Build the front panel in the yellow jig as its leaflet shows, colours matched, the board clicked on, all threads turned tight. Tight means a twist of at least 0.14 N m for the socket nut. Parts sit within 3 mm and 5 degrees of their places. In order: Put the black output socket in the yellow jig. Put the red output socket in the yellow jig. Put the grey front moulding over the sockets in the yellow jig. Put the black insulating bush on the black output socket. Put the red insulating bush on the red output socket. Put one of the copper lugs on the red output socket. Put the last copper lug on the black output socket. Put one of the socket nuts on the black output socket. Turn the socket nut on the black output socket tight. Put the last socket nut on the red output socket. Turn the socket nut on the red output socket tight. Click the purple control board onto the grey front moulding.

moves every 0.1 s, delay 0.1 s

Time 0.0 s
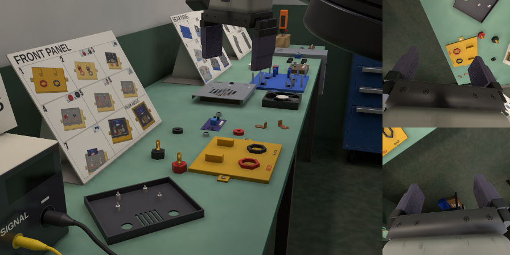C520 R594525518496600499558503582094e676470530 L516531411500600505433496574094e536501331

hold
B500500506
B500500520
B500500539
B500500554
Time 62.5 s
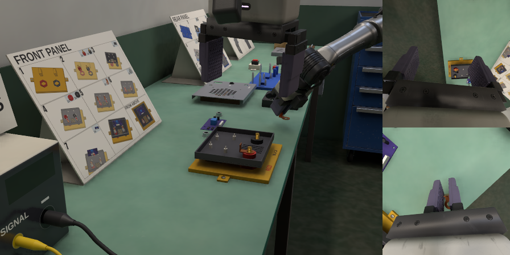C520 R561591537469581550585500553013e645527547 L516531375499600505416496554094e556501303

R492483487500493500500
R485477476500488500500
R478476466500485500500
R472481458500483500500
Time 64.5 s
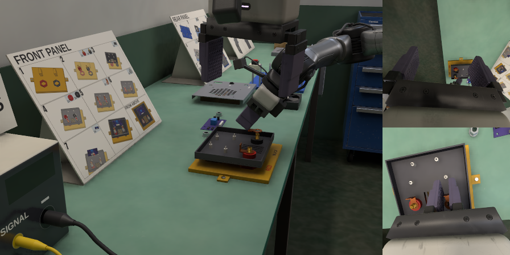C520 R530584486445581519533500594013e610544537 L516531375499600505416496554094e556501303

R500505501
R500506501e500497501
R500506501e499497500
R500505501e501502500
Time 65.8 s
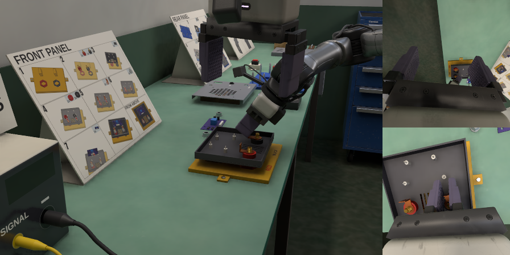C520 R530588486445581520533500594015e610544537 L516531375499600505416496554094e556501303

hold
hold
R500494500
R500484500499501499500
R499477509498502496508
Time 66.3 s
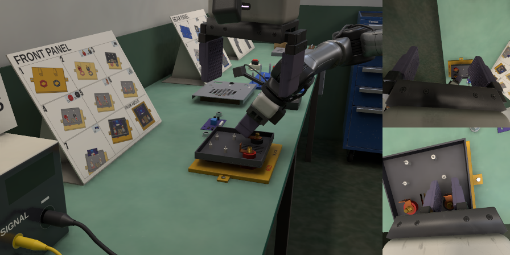C520 R530588486445581520533500594022e610544537 L516531375499600505416496554094e556501303

R496477525497504492500
R494485541496506489500
R493495549495506489500
R493503552495505489500
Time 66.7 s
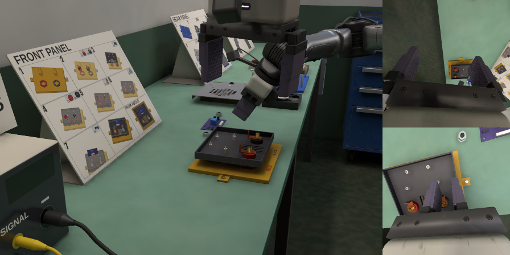C520 R528579495454587519538500592026e612539539 L516531375499600505416496554094e556501303

R493507552495505490500
R493507553496505491500
R492507553496505491500e498495500
R492507553495505490500
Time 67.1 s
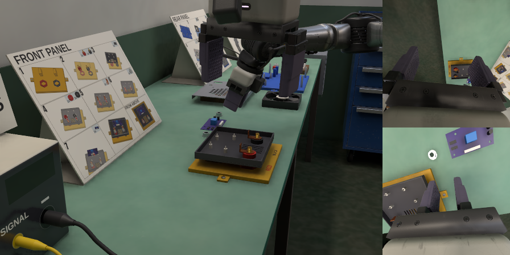C520 R525581516469594515545500589030e615537540 L516531375499600505416496554094e556501303

R492507552495505490500
R492508552495505491500
R493508552495505491500
R493512549494505491500
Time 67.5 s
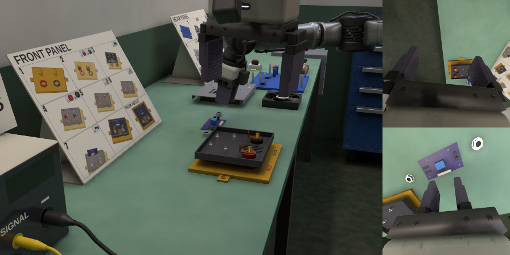C520 R522584538483598510551500586030e611537539 L516531375499600505416496554094e556501303

R493516545494505491500
R495520534495505491500
R498521519497504493500
R499517507498502496500
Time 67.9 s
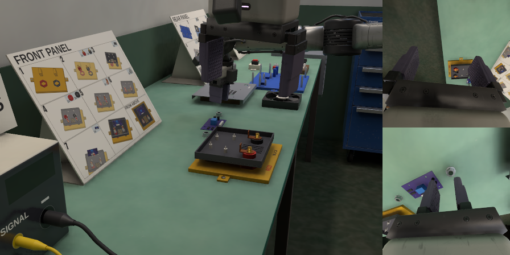C520 R519590556496600502557501582030e599539532 L516531375499600505416496554094e556501303

hold
hold
hold
R500500500
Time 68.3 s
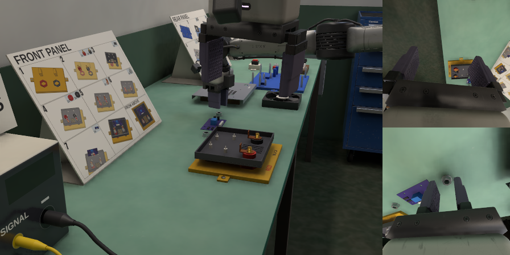C520 R519595558500600500558500581030e595540529 L516531375499600505416496554094e556501303

R500505500500500500497
R500511500501500500497
R500516500
R500516499
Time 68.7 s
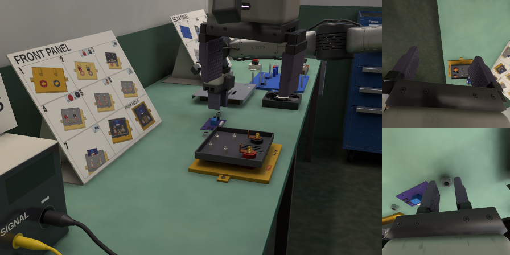C520 R519596558500600500558500581027e595541529 L516531375499600505416496554094e556501303

R500512500
hold
hold
hold
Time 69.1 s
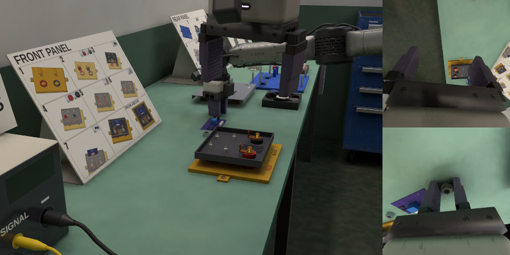C520 R519601558500600501558500581027e594543527 L516531375499600505416496554094e556501303

R500500500500500500483
hold
hold
hold
hold
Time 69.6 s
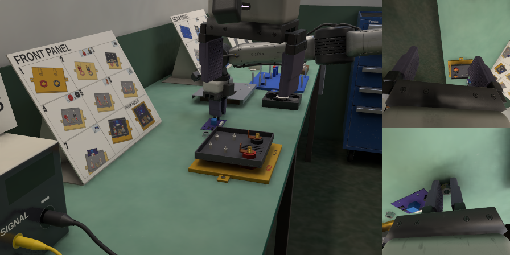C520 R519601558500600501558500581017e594543527 L516531375499600505416496554094e556501303

hold
R500496500500500500493
R500488500
R500483500
R500483500
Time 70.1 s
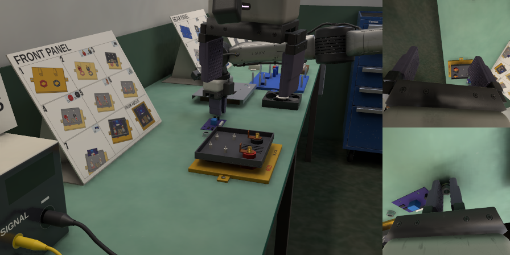C520 R519599558500600501558500581016e594542528 L516531375499600505416496554094e556501303

R500488500
R500494500
hold
hold
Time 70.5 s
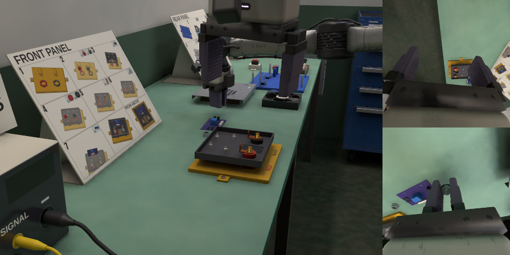C520 R519594558500600501558500581016e595540529 L516531375499600505416496554094e556501303

hold
R502492493
R504485485500498500500
R507480473500496500500
R509481462499495499500
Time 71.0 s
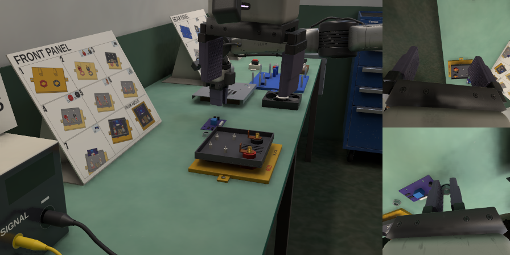C520 R520591555500600501558499582016e598539531 L516531375499600505416496554094e556501303

R511485453499495499500
R512489449499495500500
R512493448499495500500
R512494448499495499500
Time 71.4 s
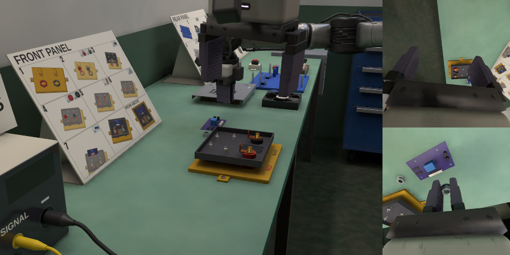C520 R524585538500600501552500586016e606537536 L516531375499600505416496554094e556501303

R512494448499495499500
R512494448500495500500
R513494449500495500500e499498500
R512495448499495499500e495498498
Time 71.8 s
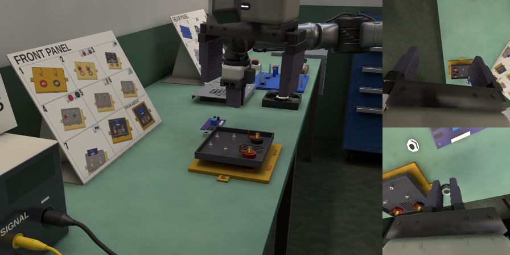C520 R529582517500600501545500589016e608538537 L516531375499600505416496554094e556501303

R511496449499495499500
R511498451499495500500
R511504455500495500500
R510510460500495500500
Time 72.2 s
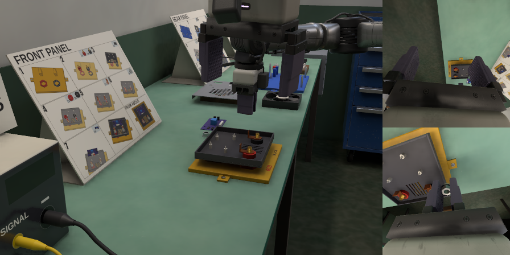C520 R534580496500600500539500592016e605538536 L516531375499600505416496554094e556501303

R507514471500496499500
R503514482499497500500
R501510492
hold
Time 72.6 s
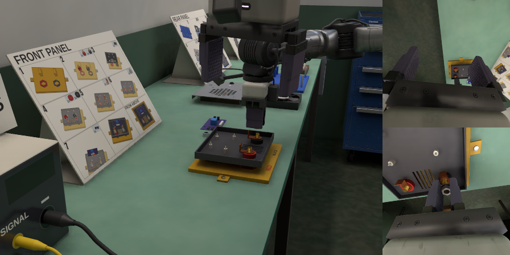C520 R537585484500600500534500594016e602541533 L516531375499600505416496554094e556501303

hold
hold
R500500501
R500502501
R500505501
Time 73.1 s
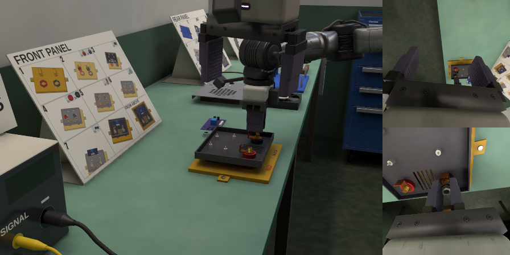C520 R537586483500600500533500594016e602541533 L516531375499600505416496554094e556501303

R500506501
R500506500
R500505500
R500505500
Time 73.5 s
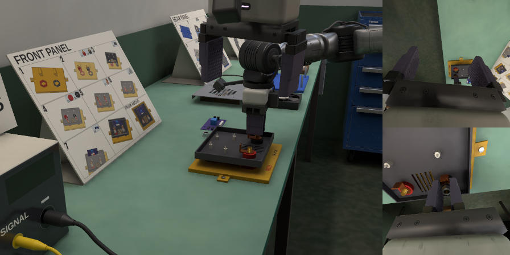C520 R537588483500600500533500594016e602542533 L516531375499600505416496554094e556501303

hold
R500501501
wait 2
R500501501501520500500
R501501502501541500500
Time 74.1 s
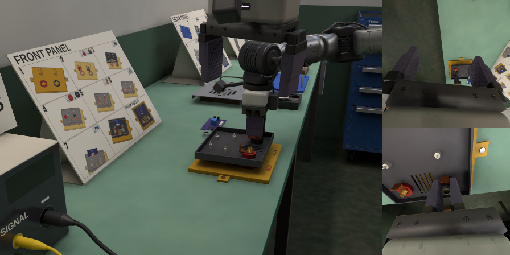C520 R537589483500600500533500594016e602543533 L516531375499600505416496554094e556501303

R501501502500551500500
R501501502500552500500
R501501502500552500500
R502501501500553500500e502500501
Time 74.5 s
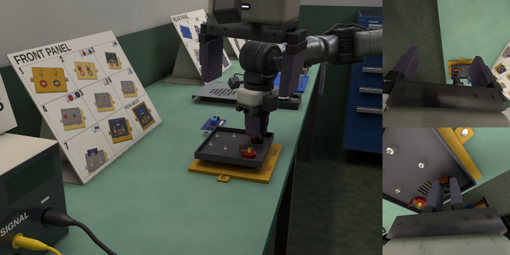C520 R538589484500600500582500557016e603544533 L516531375499600505416496554094e556501303

R502501501500553500500
R502501500500553500500
R501501500500552500500
R501501499500549500500
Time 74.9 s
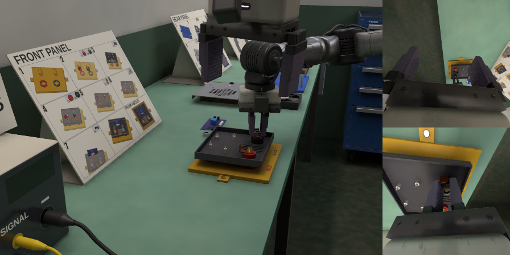C520 R538589484500600500599500487016e604545533 L516531375499600505416496554094e556501303

R500501500500532500500
R500501500500513500500
hold
hold
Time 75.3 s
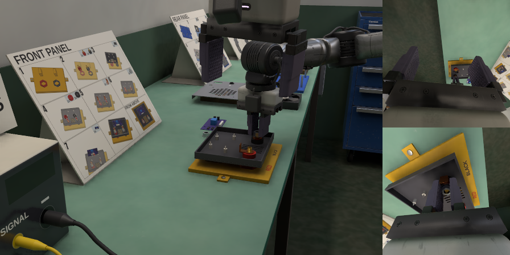C520 R539589484501600500583499444016e604546533 L516531375499600505416496554094e556501303

R500500500
hold
hold
hold
R500500500500500500510
R500500500500500500507
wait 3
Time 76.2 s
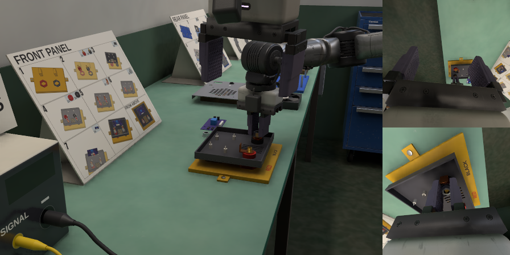C520 R539589484501600500583499444020e604546533 L516531375499600505416496554094e556501303

hold
R500500500500499500500
R499500500500482500500
R498500501500459500500
R498500501500445501500
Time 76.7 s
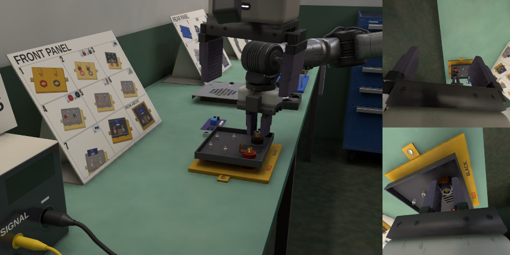C520 R539589484501600500587499451023e604546533 L516531375499600505416496554094e556501303

R498500501500441501500
R498500500500440500500
R498500499500440500500
R498500498500441500500
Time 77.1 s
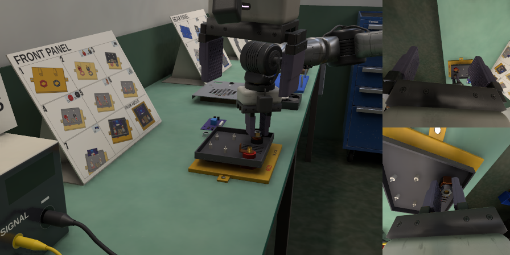C520 R538589484500600500596500529023e603545533 L516531375499600505416496554094e556501303

R498500499500441500500e497494500
R499500498500441500500
R499500499500441500500
R500500498500441500500
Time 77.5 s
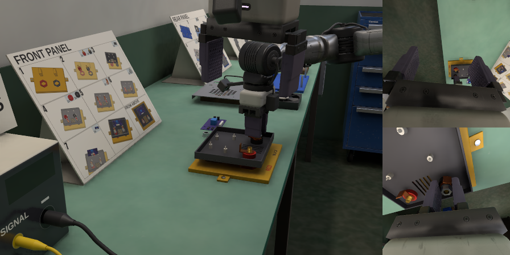C520 R537589483500600500533500594023e602543533 L516531375499600505416496554094e556501303

R500500498500441500500
R501500498500440500500
R501500498500440500500
R501499498500441500500e499493501
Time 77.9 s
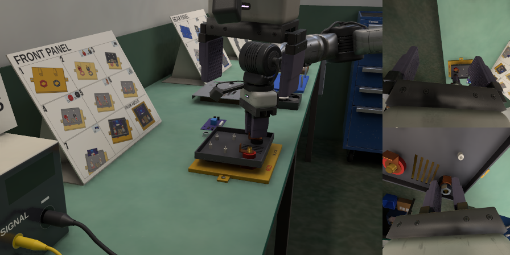C520 R537589483500600500461500592023e602542533 L516531375499600505416496554094e556501303

R501499498500441500500
R502500499500441500500
R502501500500440499500
R502500500500440500500
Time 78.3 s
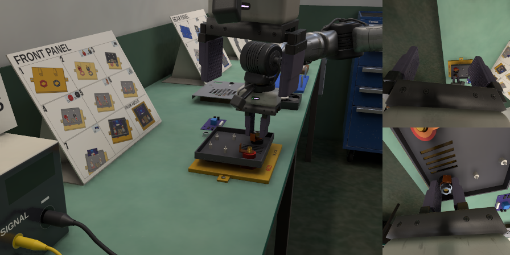C520 R538589482500600500406500533023e602540533 L516531375499600505416496554094e556501303

R502499500500442500500
R502500500500460500500
R501500500500482500500
hold
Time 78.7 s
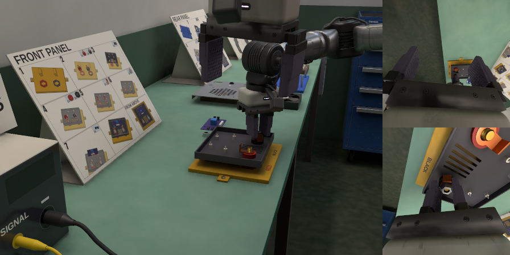C520 R539589482500600500409500460023e602539534 L516531375499600505416496554094e556501303

R500500500500500500486
hold
hold
hold
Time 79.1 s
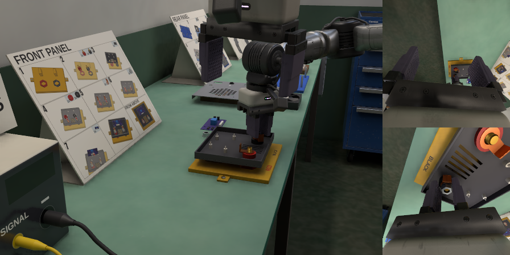C520 R539589482500600500410500456019e602539534 L516531375499600505416496554094e556501303

hold
hold
R500500500500502500500
R499500500500519500500
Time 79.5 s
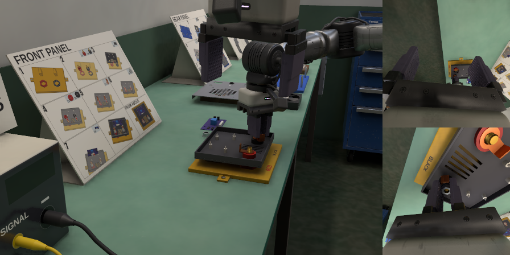C520 R539589482500600500410500457016e602539534 L516531375499600505416496554094e556501303

R498500500500541500500
R498500500500555500500e499502499
R498500501500559500500
R498500501500560500500
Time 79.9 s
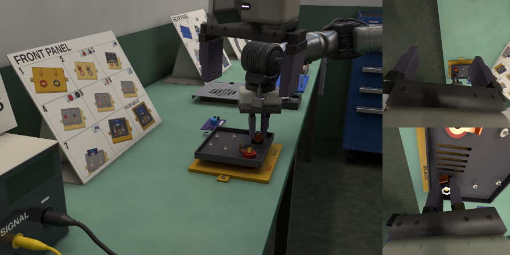C520 R538589482500600500401500513016e602540533 L516531375499600505416496554094e556501303

R498500501500559500500
R498500502500559500500
R498500502500560500500e500500500
R499500503501560500500
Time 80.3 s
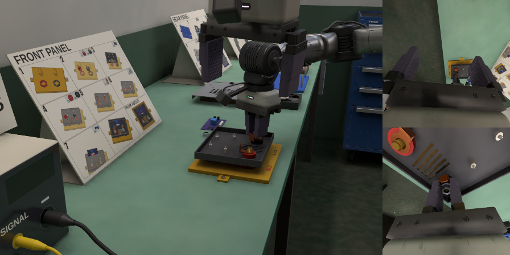C520 R538589482501600499443501582016e602542533 L516531375499600505416496554094e556501303

R499500503501559500500
R499500503501559500500
R500500503501560501500
R500500503501560501500
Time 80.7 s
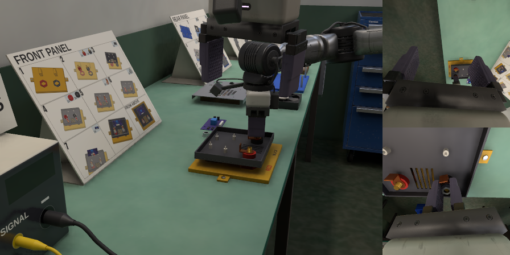C520 R537589483501600499523500597016e602542533 L516531375499600505416496554094e556501303

R500500503500559500500
R501500503500559500500
R501500503501560500500e502501501
R501500502501560500500
